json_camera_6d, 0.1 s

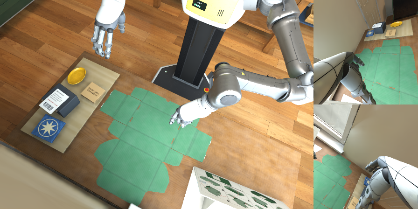R -141 -210 708, -9 46 89, -44 78 -44, 104, tips 9 -10 133, 25 112 135, 7 113 135, -11 113 131. L 115 52 832, 4 38 93, 95 -29 7, 74, tips 9 10 133, 17 -112 134, 6 -47 80, -11 -44 71. Base. Camera 989, 9 -46 -88
{"right": {"position": [-0.141, -0.210, 0.708], "rotation": [0.894, 0.428, -0.133, -0.440, 0.781, -0.444], "gripper": 0.104, "thumb": [0.009, -0.010, 0.133], "index": [0.025, 0.112, 0.135], "middle": [0.007, 0.113, 0.135], "ring": [-0.011, 0.113, 0.131]}, "left": {"position": [0.115, 0.052, 0.832], "rotation": [-0.295, -0.881, 0.370, 0.955, -0.289, 0.074], "gripper": 0.074, "thumb": [0.009, 0.010, 0.133], "index": [0.017, -0.112, 0.134], "middle": [0.006, -0.047, 0.080], "ring": [-0.011, -0.044, 0.071]}, "base": [0.000, 0.000, 0.000]}

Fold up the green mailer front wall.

{"right": {"position": [-0.141, -0.211, 0.708], "rotation": [0.894, 0.427, -0.133, -0.439, 0.781, -0.445], "gripper": 0.104, "thumb": [0.009, -0.010, 0.133], "index": [0.025, 0.112, 0.135], "middle": [0.007, 0.113, 0.135], "ring": [-0.011, 0.113, 0.131]}, "left": {"position": [0.052, 0.052, 0.900], "rotation": [0.038, -0.916, 0.400, 0.999, 0.036, -0.013], "gripper": 0.074, "thumb": [0.009, 0.010, 0.133], "index": [0.017, -0.113, 0.135], "middle": [0.006, -0.047, 0.080], "ring": [-0.011, -0.044, 0.071]}, "base": [0.000, 0.000, 0.000]}
